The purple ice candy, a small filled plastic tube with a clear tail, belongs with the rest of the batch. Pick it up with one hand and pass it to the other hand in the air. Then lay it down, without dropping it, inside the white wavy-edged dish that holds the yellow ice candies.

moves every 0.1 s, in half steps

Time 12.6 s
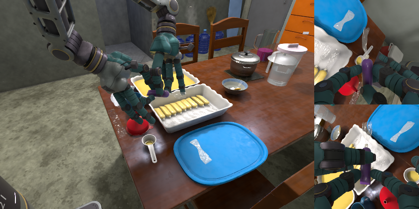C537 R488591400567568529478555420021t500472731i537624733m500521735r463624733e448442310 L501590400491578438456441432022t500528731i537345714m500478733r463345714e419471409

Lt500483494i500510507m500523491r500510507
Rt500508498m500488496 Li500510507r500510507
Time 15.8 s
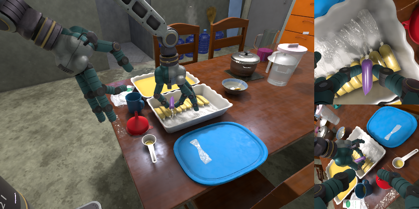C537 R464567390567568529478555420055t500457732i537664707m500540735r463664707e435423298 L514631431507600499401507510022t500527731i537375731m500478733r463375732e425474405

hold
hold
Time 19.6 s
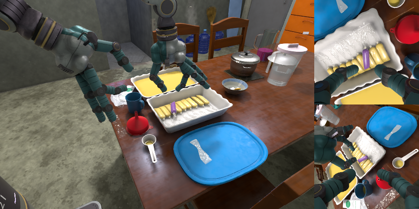C537 R464567390567568528478555420055t500457732i537664707m500540735r463664707e435423298 L512600426508600500401508510040t500535732i537336706m500467735r463336706e413455404

L487440485
L491466492
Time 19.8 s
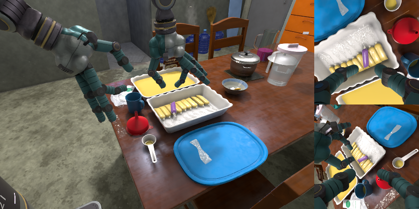C537 R464567390567568529478555420055t500457732i537664707m500540735r463664707e435423298 L510595425508600500401508510040t500535732i537336706m500467735r463336706e410450403

hold
hold
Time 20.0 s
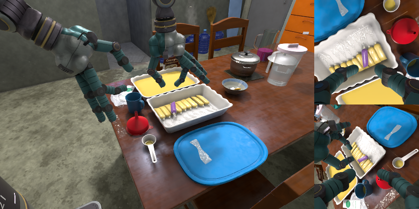C537 R464567390567568529478555420055t500457732i537664707m500540735r463664707e435423298 L510595425507600500401507510040t500535732i537336706m500467735r463336706e410450403

hold
hold
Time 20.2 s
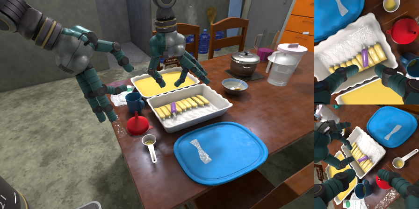C537 R464567390567568529478555420055t500457732i537664707m500540735r463664707e435423298 L510595425507600499401507510040t500535732i537336706m500467735r463336706e410450403

hold
L498494496
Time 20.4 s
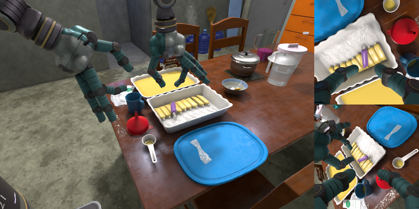C537 R464567390567568529478555420055t500457732i537664707m500540735r463664707e435423298 L510595425507600499401507510040t500535732i537336706m500467735r463336706e410450403

L498494496
hold
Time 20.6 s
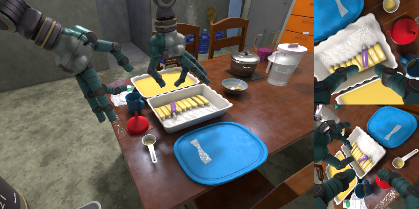C537 R464567390567568529478555420055t500457732i537664707m500540735r463664707e435423298 L510595425507600499401507510040t500535732i537336706m500467735r463336706e410450403

L498496496
hold
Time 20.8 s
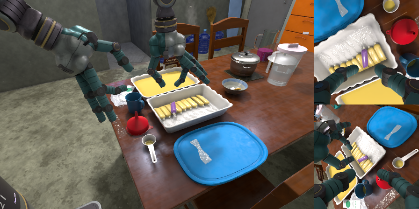C537 R464567390567568529478555420055t500457732i537664707m500540735r463664707e435423298 L510595425507600499401507510040t500535732i537336706m500467735r463336706e410450403

hold
hold
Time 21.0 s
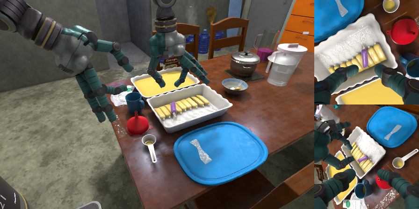C537 R464567390567568529478555420055t500457732i537664707m500540735r463664707e435423298 L510595425507600500401507510040t500535732i537336706m500467735r463336706e410450403

hold
hold
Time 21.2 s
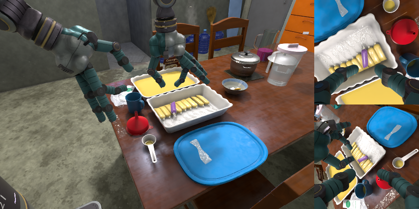C537 R464567390567568529478555420055t500457732i537664707m500540735r463664707e435423298 L510595425507600500401507510040t500535732i537336706m500467735r463336706e410450403

done
